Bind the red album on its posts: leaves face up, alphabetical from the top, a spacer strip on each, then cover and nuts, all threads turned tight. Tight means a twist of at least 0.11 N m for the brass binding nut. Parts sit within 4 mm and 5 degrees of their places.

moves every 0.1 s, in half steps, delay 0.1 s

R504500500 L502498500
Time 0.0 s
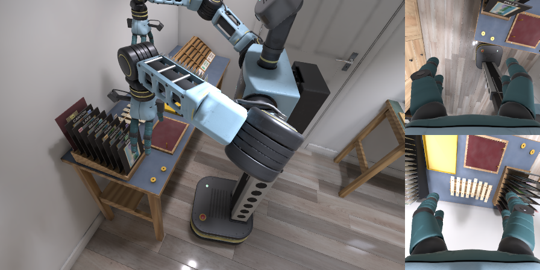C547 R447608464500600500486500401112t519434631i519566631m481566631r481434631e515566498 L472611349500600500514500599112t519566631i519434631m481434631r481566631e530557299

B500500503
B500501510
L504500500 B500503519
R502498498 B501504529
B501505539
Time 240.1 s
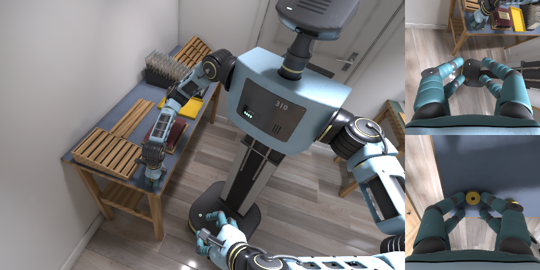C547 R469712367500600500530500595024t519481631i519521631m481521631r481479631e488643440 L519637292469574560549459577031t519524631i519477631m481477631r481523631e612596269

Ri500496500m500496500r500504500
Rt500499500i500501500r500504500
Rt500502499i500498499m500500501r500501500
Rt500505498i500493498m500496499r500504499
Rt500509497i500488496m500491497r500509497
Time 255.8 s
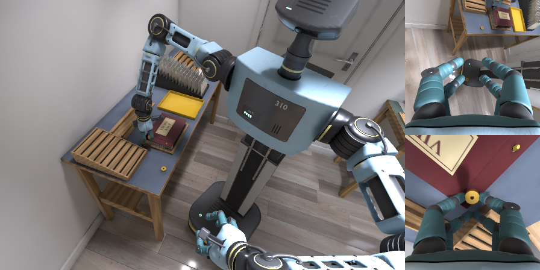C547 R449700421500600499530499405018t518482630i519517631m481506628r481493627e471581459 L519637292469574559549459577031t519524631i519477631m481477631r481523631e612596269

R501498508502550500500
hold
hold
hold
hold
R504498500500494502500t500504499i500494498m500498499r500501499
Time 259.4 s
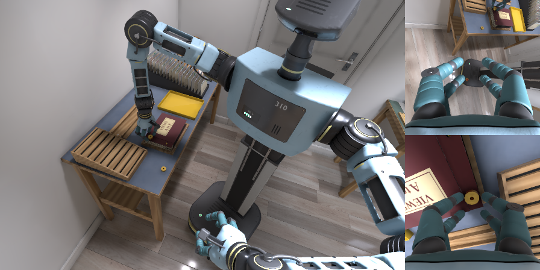C547 R450700425500600500443500418030t519477631i519523631m481523631r481477631e459569424 L519638292469574559549459577031t519524631i519477631m481477631r481523631e612596269

R502498502
hold
hold
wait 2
R502498500500502500500t500504500i500495500m500496500r500504500
hold
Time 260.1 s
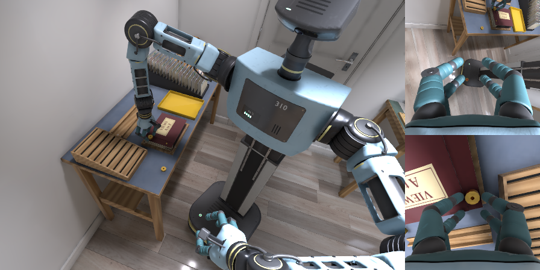C547 R450700425500600500446500416030t519477631i519523631m481523631r481477631e459569423 L519637292469574559549459577031t519524631i519477631m481477631r481523631e612596269

R500500500500504500500t500504500i500495500m500496500r500504500
R502500502500506500500t500504500i500495500m500496500r500504500
R502498502500510500500t500499500i500496500m500496500r500504500
R504498504500522502500t500501500i500498500m500499500r500501500
R509498509500562502500t500504498i500493497m500495498r500505498
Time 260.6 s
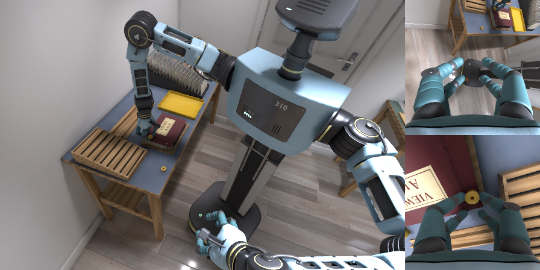C547 R450700425500600500442500419021t519481631i519518631m481517631r481483631e458569422 L519637292469574559549459577031t519524631i519477631m481477631r481523631e612596269

R515500511500602500500t500508498i500489496m500491497r500509497
R521500512498630500500t500509497i500488495m500489496r500511496e514504573
R525498510500642500500i500488496e526508611
R528498504500644500500t500509497i500488496e532516615
R528500498498644500500
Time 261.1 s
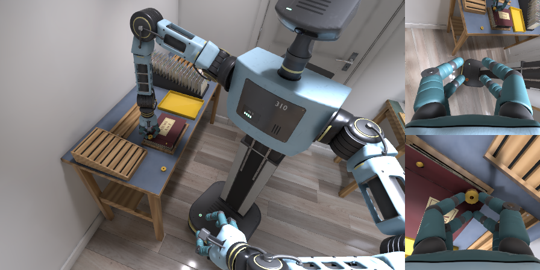C547 R453700428499600500401499486018t518482631i519517631m481508627r481493627e461569435 L519637292469574560549459577031t519524631i519477631m481477631r481523631e612596269

R527500492498644500500
R525500486500646500500
R522498482500646500500
R518498479500646500500
R514498477498646500500
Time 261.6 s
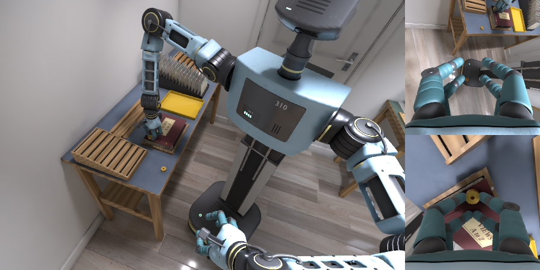C547 R457700426500600500441500581018t518483630i519517631m481507627r481493627e467573451 L519637292469574560549459577031t519524631i519477631m481477631r481523631e612596269

R508500477498646500500
R502500476500646500500
R498498478500646500500t500507498i500486495
R494498479500646500500
R490500481498646500500
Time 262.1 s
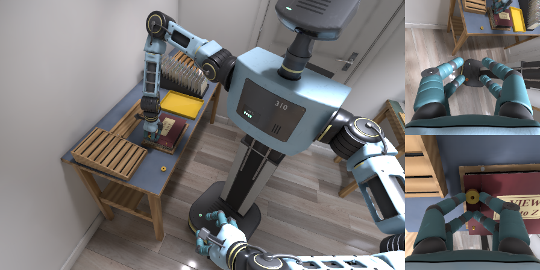C547 R458700420500600500553500585018t518483630i519517631m481507627r481493627e470578457 L519637292469574559549459577031t519524631i519477631m481477631r481523631e612596269

R485500485498646500500
R483500488500646500500
R480498494500646500500
R480498498500644500500
R480498504500644500500
